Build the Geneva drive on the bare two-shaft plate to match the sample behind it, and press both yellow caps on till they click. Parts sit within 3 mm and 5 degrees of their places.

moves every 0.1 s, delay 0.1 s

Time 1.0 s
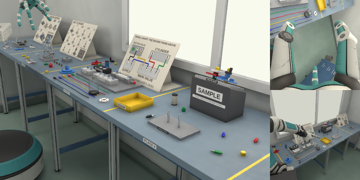C521 R364551665547575453440489421158t500410647i585472647m553573647r447573647l415472647e252460733

hold
R508502509500496501500t500504500i496501500m498497500r502497500l504501500
R522506524500489504500t500507500i493502500m496494500r504494500l507502500
R529508534500485505500t500510500i491503500m494492500r506492500l509503500
R530509536500484505500t500510500i491503500m494492500r506492500l509503500
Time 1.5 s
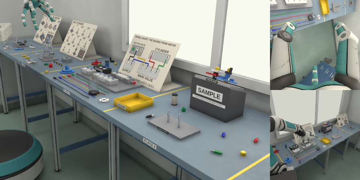C521 R370553672549577458449486415153t500416647i580474647m550568647r450568647l420474647e254459731

R527509538500483505500t500509500i490503500m494492500r506492500l510503500
R526509541499483505500t500506500i490504500m494491500r506491500l510504500
R524510542499483504500t500505500i490504500m494491500r506491500l510504500
R522510543500483504500t500505500i490504500m494491500r506491500l510504500
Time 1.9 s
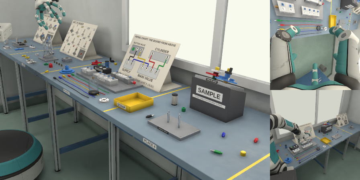C521 R382557690551580469472481406128t500426647i568478647m542558647r458558647l432478647e261458727

R520510543500484504500t500506500i490503500m493491500r507491500l510503500
R518509544500484504500t500507500i489503500m493491500r507491500l511503500
R516510545500484504500t500508500i489503500m493491500r507491500l511503500
R514510546499483504500t500509500i489503500m493491500r507491500l511503500
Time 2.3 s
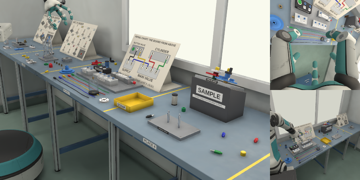C521 R390562710552583481497479402106t500434647i556482647m534547647r466547647l444482647e269458726

R511511547499483503500t500509500i489504500m493491500r507491500l511504500
R509511547499484503500t500509500i489504500m493491500r507491500l511504500
R507510547499484503500t500509500i489504500m493490500r507490500l511504500
R505510546500484503500t500510500i489504500m493490500r507490500l511504500
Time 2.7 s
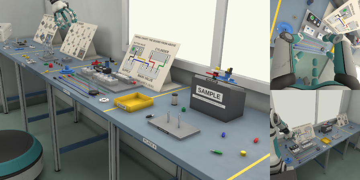C521 R395567731551586491522477405081t500445647i543486647m526537647r474537647l457486647e277459727

R503510545500485503500t500510500i489504500m493490500r507490500l511504500
R501511545499485503500t500511500i488504500m493490500r507490500l512504500
R499511547499484503500t500511499i488503499m493490499r507490499l512503499
R496512549499484503500t500511499i494502499m496495499r504495499l506502499
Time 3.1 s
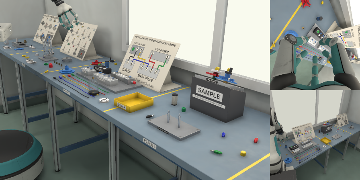C521 R396572752547588500544477413053t500458647i530491647m518525647r482525647l470491647e284460730

R494511549499484503500t500511500i495501500m497496500r503496500l505501500
R492511547499484502500t500511500m499498500r501498500l502501500
R491511546500485502500t500502499i495502498m497496498r503496498l505502498
R489512545500485502500t500508496i485505493m491488493r509488493l515505493
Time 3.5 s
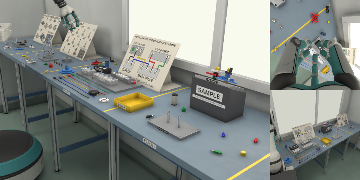C521 R394577774543590509564477427036t500472647i524492647m515520647r485520647l476492647e290461735

R487512544499485502500t500502500i501500500m500501500r500501500l500500501
R485511542499485502500t500502500i498500500m499499500r501499500l501500500
R483511541499485502500t500506498i494502497m496494497r504494497l507502497
R481511542499485502500t500499501i504499502m503503502r497503502l496498501
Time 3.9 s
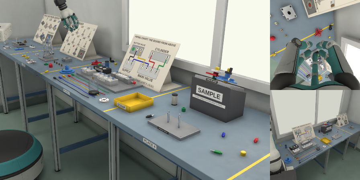C521 R388583794537592516579478443028t500474645i519494645m511516645r489516645l481494645e294464741

R479512543499485502500t500498501i504499501m502503501r498503501l496499501
R478513543500485502500t500498502i508497503m505507503r495507503l492497503
R476513541500485502500m503504502r497504502
R475512538499486502500t500501501l497499501
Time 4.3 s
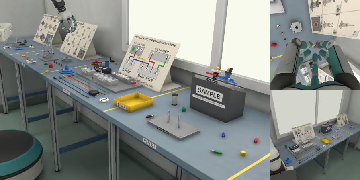C521 R378589813530593521591479463031t500475646i522493646m513518646r487518646l479493646e297467749

R481508527500490501500
R491503510
R498499500
hold
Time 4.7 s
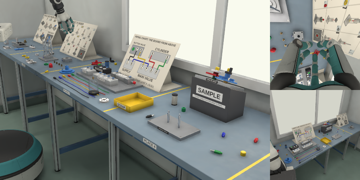C521 R372592823526593524595480474033t500475647i523492646m514520647r486520647l477492646e298469754

hold
hold
R499498498
hold
R499498498
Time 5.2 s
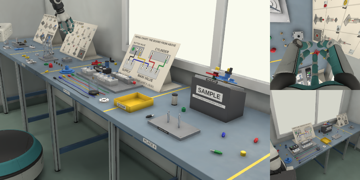C521 R372592823526593524595480474033t500475647i523492646m514520647r486520647l477492646e298469754

R499498498
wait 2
R506501487499497499500
R514502473497494498500
R520503462496492497500
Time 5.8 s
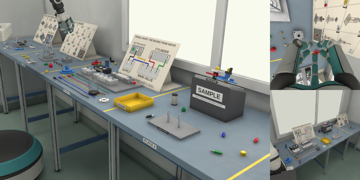C521 R373592821526593524595479476033t500475647i523492646m514520647r486520647l477492646e298468753

R523504457495491496500
R524504455494490496500
R524504455493490495500
R524505455492491495500
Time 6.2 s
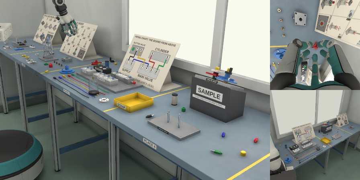C521 R383594803528594521596473491033t500475647i523492646m514520647r486520647l477492646e301468748

R524505455492491496500
R525505455492491497500
R525505455491491498500
R525506455491491499500
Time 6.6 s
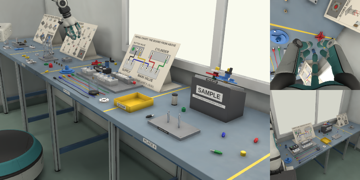C521 R394597784531594515594468508033t500475647i523492646m514520647r486520647l477492646e306469743

R525506456492491500500
R523508458493491501500
R521508461494491501500
R516507469495493501500
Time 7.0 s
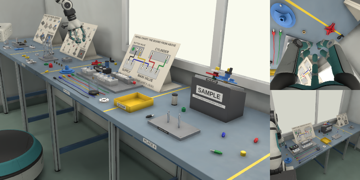C521 R406600765529595508592470526033t500475647i523492646m514520647r486520647l477492646e314473739

R511505478497495501500
R505502488
hold
hold
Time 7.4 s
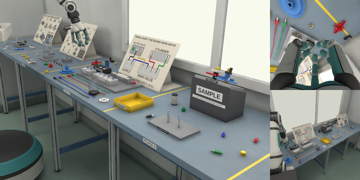C521 R411603755527596506590473534033t500475647i523492646m514520647r486520647l477492646e319476736

hold
hold
hold
R499503499e501505500
R499510499e501512500
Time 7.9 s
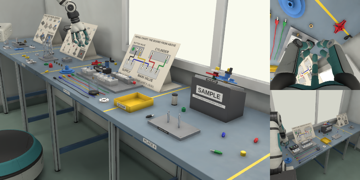C521 R411603755527596505590473534033t500475647i523492646m514520647r486520647l477492646e319475736

R499517499e501519500
R500522499e502523500
R500525499e503524501
R499524499e503523500
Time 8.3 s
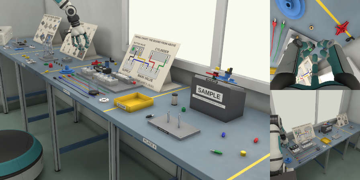C521 R411610755527596505590473534033t500475647i523492646m514520647r486520647l477492646e319483736

R499520499e501521500
R499519499e500521500
R499520499e501522500
R499520499e501521500
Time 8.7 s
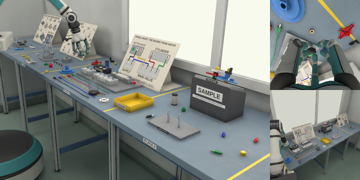C521 R411621755527596506590473534033t500475647i523492646m514520647r486520647l477492646e320492736

R499519499e500520500
R499515499e499519500
R499509499e497515499
hold
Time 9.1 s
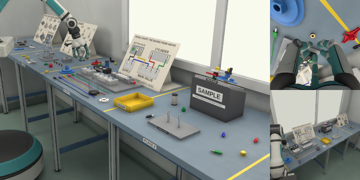C521 R411629755527596505590473534033t500475647i523492646m514520647r486520647l477492646e320501736

hold
hold
hold
hold
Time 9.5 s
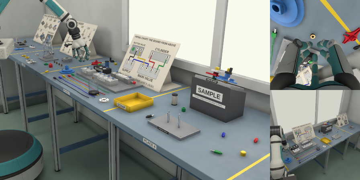C521 R411630755527596506590473534033t500475647i523492646m514520647r486520647l477492646e319503736

R499507500499500506500
R499515500498500511500
R500520500497500513500
R499520500497500514500
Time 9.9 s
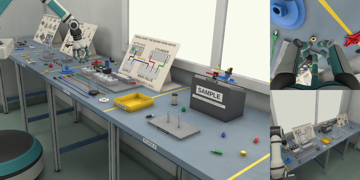C521 R411633755519598504592481535033t500475647i523492646m514520647r486520647l477492646e323506737

R499521500498500512500
R500521500499500509500
R500518499499500505500
R499513499
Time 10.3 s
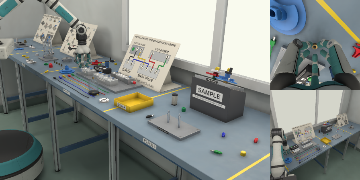C521 R410643755501600500594499535033t500475647i523492646m514520647r486520647l477492646e332515739

R499507499
R499502499
hold
hold
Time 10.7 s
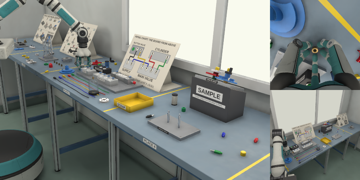C521 R410647755500600500594500535033t500475647i523492646m514520647r486520647l477492646e334518740

hold
Rt500504500i498501501m498497500r502497500l502501501
Rt500505500i496501501m497496500r503496500l504501501
Rt500506500i496502500r503496500
Rt500506500i495502500m497496500r503496500l506502500
Rt500505500i495502500m497496500r503496500l506502500
Rt500506500i495502500m497496500r503496500l506502500
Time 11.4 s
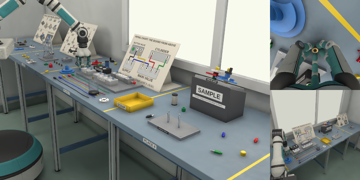C521 R410647755500600500594501535022t500482647i519494647m512516647r489516647l481493647e334518740

Rt500506500i494502500m497496500r503495500l506502500
Rt500500499i494502499m500500499r501499499l502501499
Rt500504497i495501497m496495497r504495497l505502497
Rt500508495i491503494m493491494r507491494l510503494
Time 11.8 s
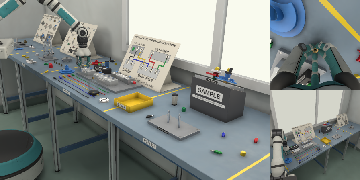C521 R410646755500600500594500535017t500485648i515495648m510514648r490514648l485495648e334518740

Rt500512494i487504491m490487491r510487491l515505491
hold
hold
hold
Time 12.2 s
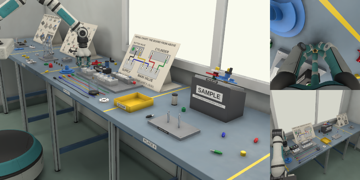C521 R411647755500600500594500535015t500486647i514495646m510513647r491513647l485496647e334518740

R498486499501501497500m491488492
R498470496501503494500
R498458488502505490500
R498456479503507487500
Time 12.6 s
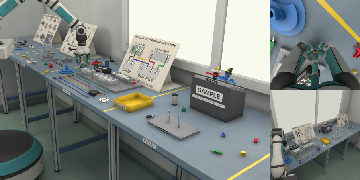C521 R410641755504600500594496533015t500486647i514495646m510513647r491513647l485496647e330513739

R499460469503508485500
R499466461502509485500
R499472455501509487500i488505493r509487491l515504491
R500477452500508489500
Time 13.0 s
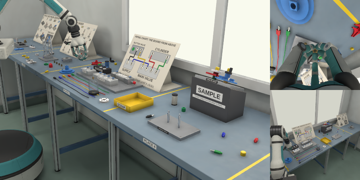C521 R411624742526597503594474521015t500486647i514495646m510513647r491513647l485496647e315500731

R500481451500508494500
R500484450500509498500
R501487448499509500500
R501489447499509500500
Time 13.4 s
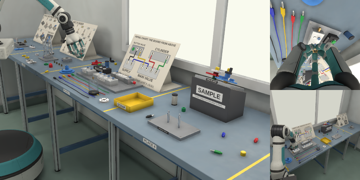C521 R411615721536593499593464509015t500486647i514496646m510513647r491513647l486495647e308495724

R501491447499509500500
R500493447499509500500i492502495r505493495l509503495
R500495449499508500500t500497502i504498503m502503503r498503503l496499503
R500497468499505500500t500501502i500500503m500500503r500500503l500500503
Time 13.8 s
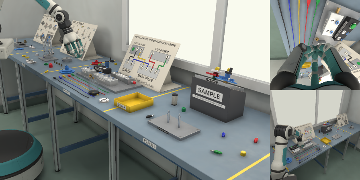C521 R412611698535593494593465497004t500490645i509497644m506509644r494508644l491497644e307495718

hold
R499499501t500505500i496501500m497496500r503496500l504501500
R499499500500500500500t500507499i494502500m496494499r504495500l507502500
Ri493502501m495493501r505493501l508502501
